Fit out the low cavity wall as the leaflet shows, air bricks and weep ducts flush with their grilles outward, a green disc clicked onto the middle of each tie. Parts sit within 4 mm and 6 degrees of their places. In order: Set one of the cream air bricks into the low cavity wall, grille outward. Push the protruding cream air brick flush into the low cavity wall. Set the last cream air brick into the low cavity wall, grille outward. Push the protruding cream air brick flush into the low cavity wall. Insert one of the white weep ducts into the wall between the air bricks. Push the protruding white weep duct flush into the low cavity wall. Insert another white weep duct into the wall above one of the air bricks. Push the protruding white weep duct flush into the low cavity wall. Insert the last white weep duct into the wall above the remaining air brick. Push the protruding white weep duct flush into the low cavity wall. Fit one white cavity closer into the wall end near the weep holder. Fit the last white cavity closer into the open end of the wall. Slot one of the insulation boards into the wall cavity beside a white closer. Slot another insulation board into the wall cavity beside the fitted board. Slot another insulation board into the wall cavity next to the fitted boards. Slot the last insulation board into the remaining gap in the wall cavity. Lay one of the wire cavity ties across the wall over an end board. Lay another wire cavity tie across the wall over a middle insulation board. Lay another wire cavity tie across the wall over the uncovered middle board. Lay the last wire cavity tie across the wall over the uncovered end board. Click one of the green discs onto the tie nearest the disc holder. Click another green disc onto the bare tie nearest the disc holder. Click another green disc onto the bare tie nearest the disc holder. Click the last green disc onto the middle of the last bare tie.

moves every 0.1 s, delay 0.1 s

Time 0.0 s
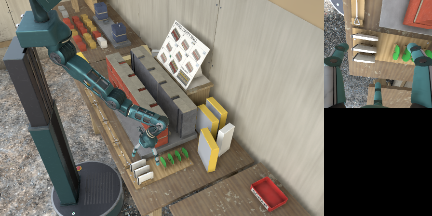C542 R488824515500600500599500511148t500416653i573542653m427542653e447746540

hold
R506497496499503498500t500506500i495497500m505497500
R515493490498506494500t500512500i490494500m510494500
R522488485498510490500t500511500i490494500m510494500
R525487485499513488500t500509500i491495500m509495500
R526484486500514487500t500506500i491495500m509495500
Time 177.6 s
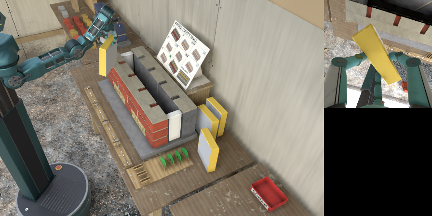C542 R422731654489599507520509402060t500462652i533519654m466519653e388712600

R500500500 B496502488
B500502495
B506502502
B515502508
B524502512
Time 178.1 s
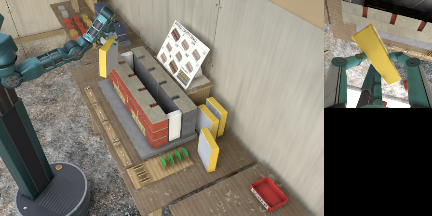C542 R422731654490599507519509402060t500462652i533519654m466519653e388712601

R503501499 B533502514
B541502518
B549502525
R501500500 B555502530
R501500501500499500500 B561502536
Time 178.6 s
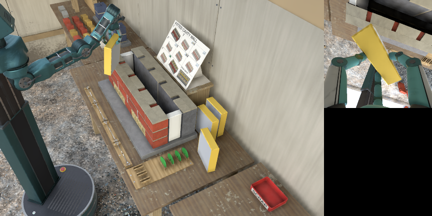C542 R430731660489599505530509405060t500462652i533519654m466519653e404712604

B566502541
R501500501 B569502545
B571502548
B573502552
B573502553
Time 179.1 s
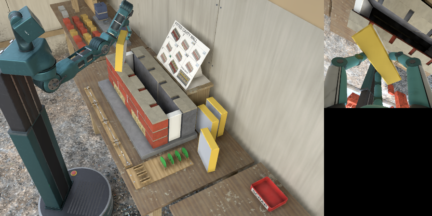C542 R444731672488599503547509412060t500462652i533519654m466519653e428711613

R499500501 B572502553
B569502552
B565502551
R499500500 B560501548
B555501543
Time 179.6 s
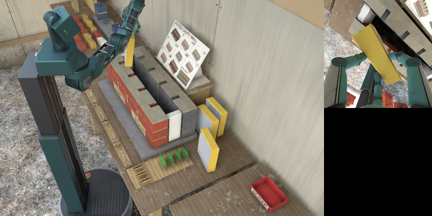C542 R454731687488599501563509423060t500462652i533519654m466519653e449712625

B549501539
B541501535
B533500527
R498499499 B524500520
B516500513
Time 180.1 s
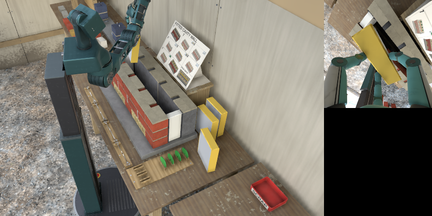C542 R459731698487599499572509431060t500462652i533519654m466519653e461712634

R499499498
hold
hold
hold
hold
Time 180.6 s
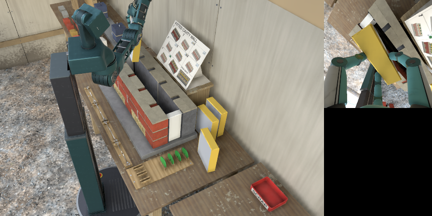C542 R459731699488599499573508432060t500462652i533519654m466519653e461712635

hold
hold
hold
hold
R492506504501497496500
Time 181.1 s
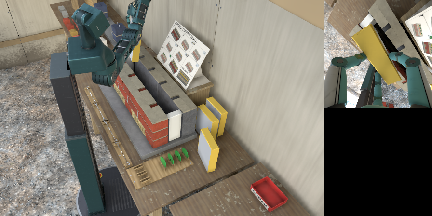C542 R459731699488599499573509432060t500462652i533519654m466519653e461712635

R485512509502494492500
R481515512503491489500
R481513512503489488500
R483514509503490489500
R487514507502493491500
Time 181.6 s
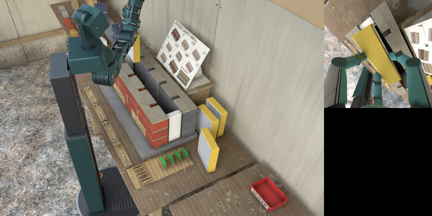C542 R453737703501600502581500441060t500462652i533519654m466519653e454715637

R494510504501496495500
hold
hold
R500499499
hold
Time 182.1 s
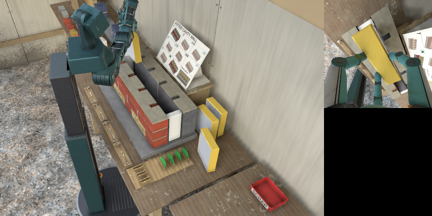C542 R450741705509599504585494447060t500462652i533519654m466519653e449718638

hold
hold
hold
R500509499501500499500
R500519498501501498500
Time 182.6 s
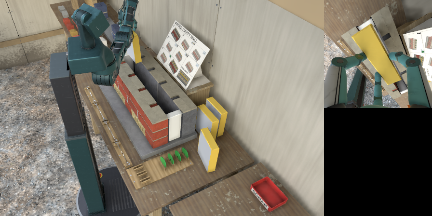C542 R450741705509599505585494447060t500462652i533519654m466519653e449718638

R500525499501501498500
R501527500
R501535501
R501543501
R501549501
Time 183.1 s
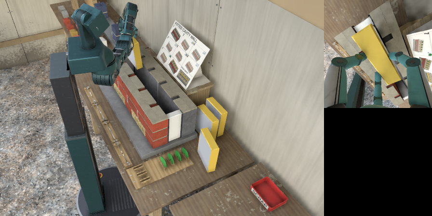C542 R450759705512599506584493446060t500462652i533519654m466519653e448735637

R500551501
R500552501
R500551501
R501550501
R501546500
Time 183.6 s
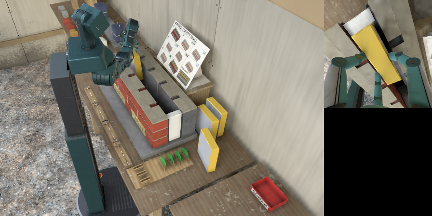C542 R450783706512599505584493446060t500462652i533519654m466519653e448748633

R501539500
R501529500
R500522500
R500517499
R500510500
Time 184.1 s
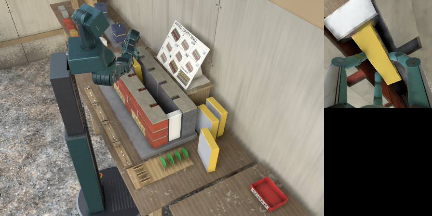C542 R450801706512599506584493446060t500462652i533519654m467519653e447756630

hold
hold
R499501500t500488500i504503500m489506500
Rt500477499i507504500m483510500
Rt500473498i509505500m482510500
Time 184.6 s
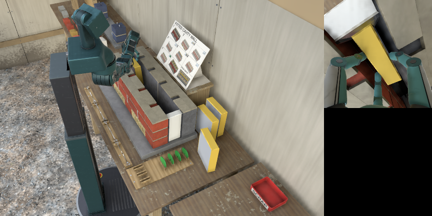C542 R450802706512599506584493446075t500451652i536521654m459524653e447757629

Rt500488499i505503500m488507499
Rt500505500i503502499m498501499
Rt500518501i503501499m503498499
Rt500513501m507496499
Rt500505501i502501501m509495500
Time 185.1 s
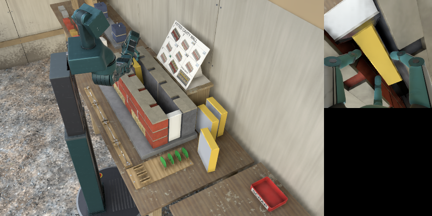C542 R450802706511599506584493447078t500452652i537522653m456526652e447757629

Rt500499500i501500502
Rt500498500i499499503m500500501
Ri497498502m497502501
Ri496498500m496502500
R501499500i497498499
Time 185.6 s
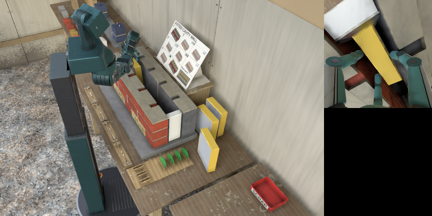C542 R450802706512599506584493446076t500451652i536521655m459524653e447757629

R502493500i500500498
R503485501t500499500i502501498
R504476502
R503473502
R502481501m499500500
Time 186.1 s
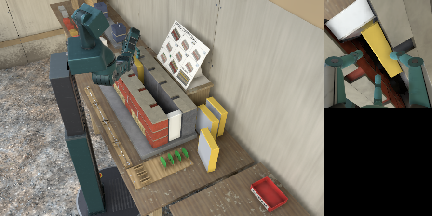C542 R452795707512599506584493446077t500450652i536521653m457525652e448754631

hold
hold
hold
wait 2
R500500499
hold
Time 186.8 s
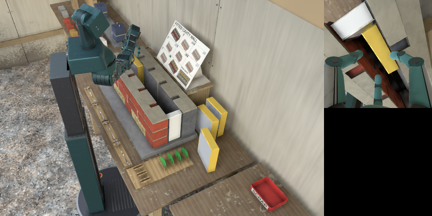C542 R452792707512599506584493446078t500450652i536521653m457525652e448752632

hold
hold
R511494488500503500500t500498500i509505500m498501500
R522486476501507501500
R532477470502511501500t500498500
R535469470504512501500
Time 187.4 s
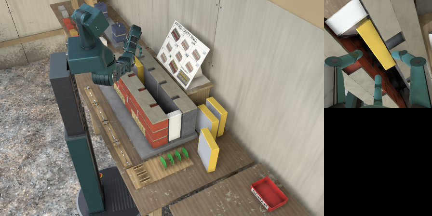C542 R457788701511599506581495441085t500448652i543525653m456526652e453758627

R537463473506513501500
R536460476508513501500
R535458479510513501500
R535458480512513502500
R536460478513513502500
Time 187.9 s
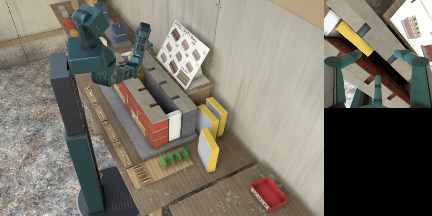C542 R476768688512598518565506424087t500448652i545526653m455526652e465761622

R538463475513512502500
R540467471514512503500
R541471469514511503500
R541477466513511504500
R542481464513510504500
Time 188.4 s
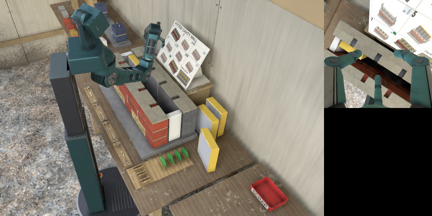C542 R495751676513592538548527417087t500448652i545526653m455526652e477761614

R542485462512510505500
R542489460510509505500
R542493459508508505500
R541496459506508505500
R541499459504508506500
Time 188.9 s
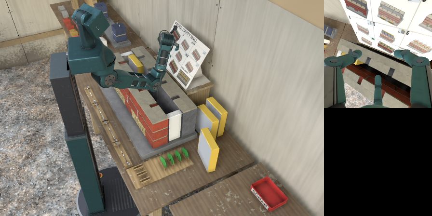C542 R519744655513583554529549418087t500448652i545526653m455526652e495764592

R540502458501507506500
R540504458499506505500
R540506458497505505500
R539509458494505505500
R538511458492505505500
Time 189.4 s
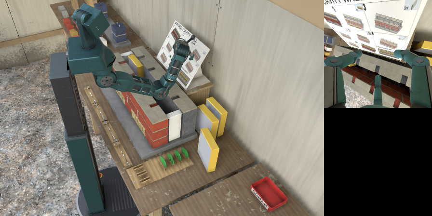C542 R540746633510585552515551415087t500448652i545526653m455526652e505761576

R537514459490504505500
R537517460489504505500
R536521461487504504500
R534525462486503503500
R531529463486503503500
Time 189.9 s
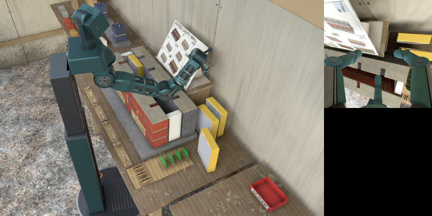C542 R559755611506594534504534406087t500448652i545526653m455526652e511753567

R529534465486503503500
R526539467487502502500
R523543470487502502500
R519547473488502501500
R517549477490502501500
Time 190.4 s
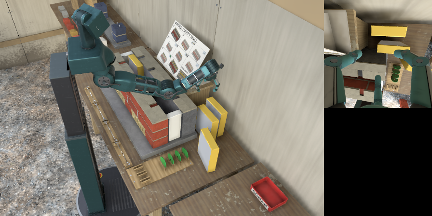C542 R573775593501599511499511401087t500448652i545526653m455526652e513749563

R514552481492501501500
R512551484494501500500
R508547489496502500500
R504538494
R501521498
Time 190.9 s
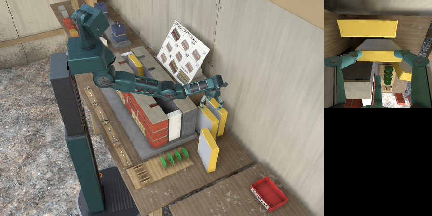C542 R579798585499600500497500400087t500448652i545526653m455526652e513750561

R500507500
hold
hold
R500500500
R500502500
R500509500
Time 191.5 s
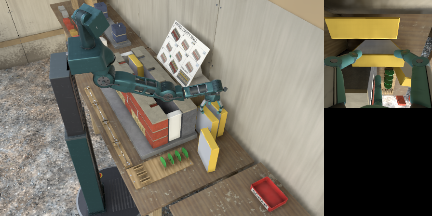C542 R579804584500600500496500400087t500448652i545526653m455526652e513751561

R500517501
R500519501
R500515500
R501507500
hold
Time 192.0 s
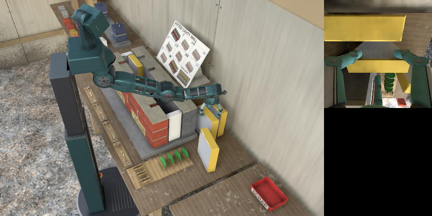C542 R579811585500600500496500400087t500448652i545526653m455526652e513751561

R500500500
hold
Rt500511500i492495500m510494500
Rt500513500i489493499m515491500
Rt500511500i490494500m514492500
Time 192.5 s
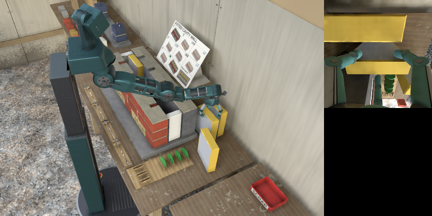C542 R579812585500600500496500400083t500450653i544525653m457525652e513751561

hold
Rt500504500i496498500m509495500
Rt500506499i494497499m514492498
R500500500t500507499i493496499m516491497
Rt500508498i491495498m519489495
Rt500509498i490494497m520488493
Rt500510497i489494496
hold
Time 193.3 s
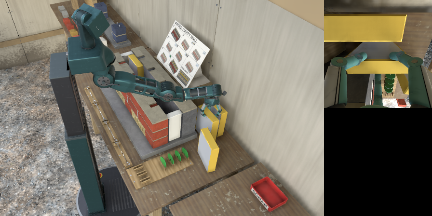C542 R579811585500600500496500400061t500461653i534520653m467519654e513751561

hold
R500488500
R501475500
R501464500
R499460500
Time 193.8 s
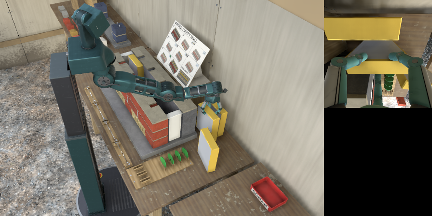C542 R579805585500600500496500400060t500462652i533519652m467519654e513751561

R499458500501500500500
R499462500501501500500
R500476500
R500491500
hold
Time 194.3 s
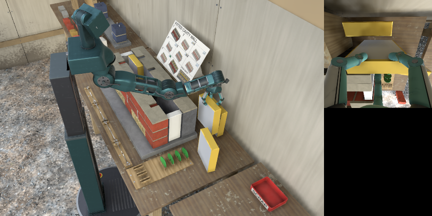C542 R579788585500600501495501400060t500462652i533519652m467519654e514747561

hold
R499481500501500500500
R498462500503501500500
R498448499504502500500
R498445499504502500500
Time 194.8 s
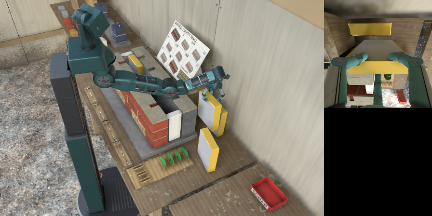C542 R579778585500600504495504400060t500462652i533519652m467519654e515744560

R498442499505502500500
R497442499506503501500
R497442499507503501500
R497442499507503501500
R496443500507503500500
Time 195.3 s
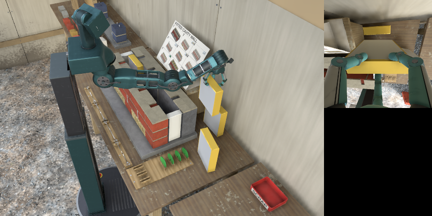C542 R577748584500599514490514401060t500462652i533519652m467519654e519729557

R496443500507503500500
R496443500508503500500
R495442501508503500500
R493443504507503500500
R491444507506502500500
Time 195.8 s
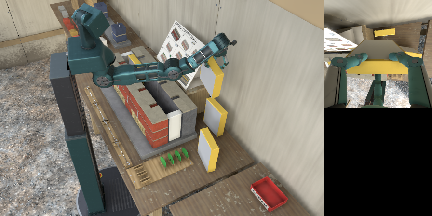C542 R575715585501596528484528405060t500462652i533519652m467519654e519704553

R488445512506502500500
R485447517506501499500
R482451523505501499500
R479456528505500499500
R475463534
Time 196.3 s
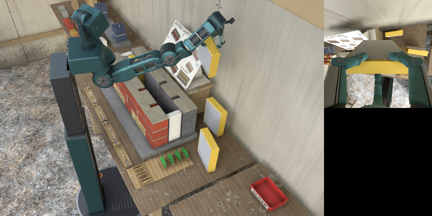C542 R567689595502593537483537409059t500462652i533519652m467519654e514687556

R473471539502499500500
R470480544502498500500
R469488547501497499500
R469496548500496499500
R469501548499496500500
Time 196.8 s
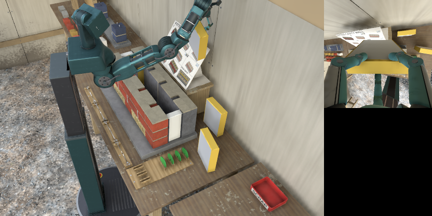C542 R553679615502592539486539409059t500462652i533519652m467519654e513687568

R469507548498495500500
R469510548498495500500
R470514548497494500500
R470515547496493499500
R470517546495493499500
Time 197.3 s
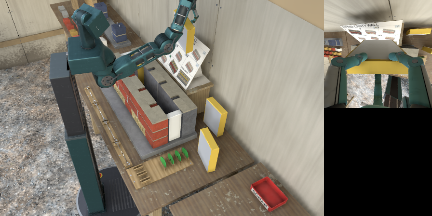C542 R536684640499594535495535406059t500462652i533519652m467519654e509694588

R470517546495493500500
R470518546495493500500
R471519545495493499500
R470520544494493499500
R470521543494493500500
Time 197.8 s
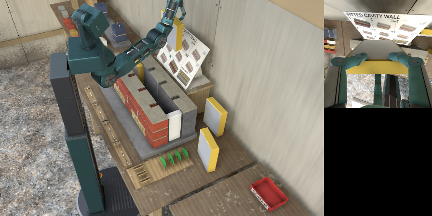C542 R519695666497597524508524403059t500462652i533519652m467519654e495698610

R469522543494493500500
R470524542495493500500
R469527540496493500500
R469530537496494500500
R470535531496494500500
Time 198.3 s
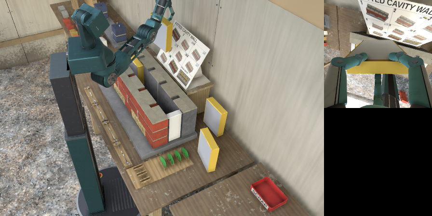C542 R504707685494599514520515403059t500462652i533519652m467519654e484698620

R470539525497495500500
R467540518498495500500
R463534512499496500500
R461517509500497501500
R464500507500498501500
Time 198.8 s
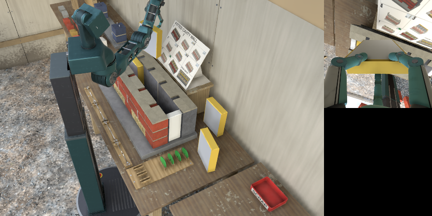C542 R485726696493599509528511405059t500462652i533519652m467519654e472716631

R477493504
hold
hold
hold
hold
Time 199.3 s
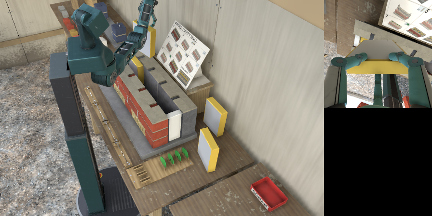C542 R479725697493599509529511405059t500462652i533519652m467519654e469716632

hold
B496500498
B486500494
B472500487
B458501478
